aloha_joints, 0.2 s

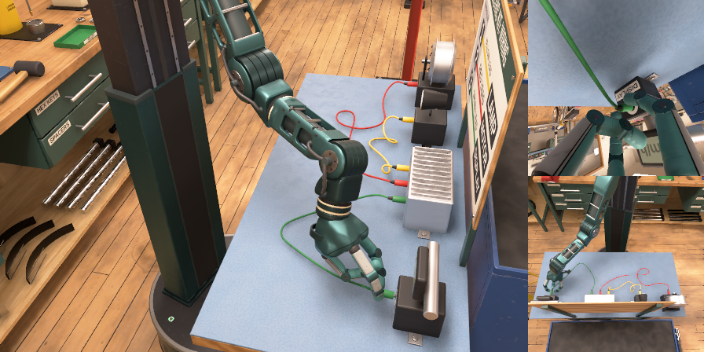R joints 23 30 57 -22 -76 -35, 599 -245 53, 64 -15 -75, 72 46 52, 32, tips 0 30 106, 19 11 152, -19 11 153. Torso joints 821. Base. Camera 772 -784 779, -45 63 -64, 84 54 -6
[0.396, 0.517, 0.986, -0.392, -1.321, -0.610, 0.22, 0.000, 0.030, 0.106, 0.019, 0.011, 0.152, -0.019, 0.011, 0.153, 0.821, 0.000, 0.000, 0.000]

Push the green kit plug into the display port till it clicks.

[0.402, 0.503, 1.010, -0.391, -1.328, -0.618, 0.22, 0.000, 0.030, 0.106, 0.019, 0.011, 0.152, -0.018, 0.011, 0.153, 0.821, 0.000, 0.000, 0.001]
